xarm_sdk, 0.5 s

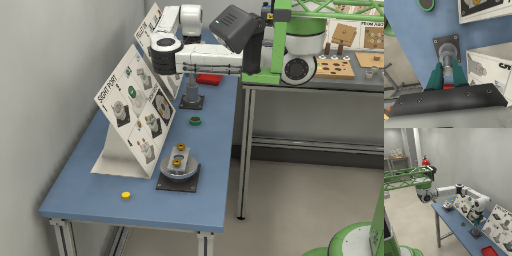R 690 -334 128, 0 0 -100, 100 6 0, 24. Base. Camera 386 1272 886, 16 -84 -52, -98 -19 0
arm.set_servo_cartesian([690.3, -334.2, 127.9, -179.8, 0.0, 93.6])
arm.set_gripper_position(220)
base.move(0.0, 0.0, 0.0)

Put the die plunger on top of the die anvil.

arm.set_servo_cartesian([691.3, -333.7, 114.2, -180.0, 0.0, 93.7])
arm.set_gripper_position(0)
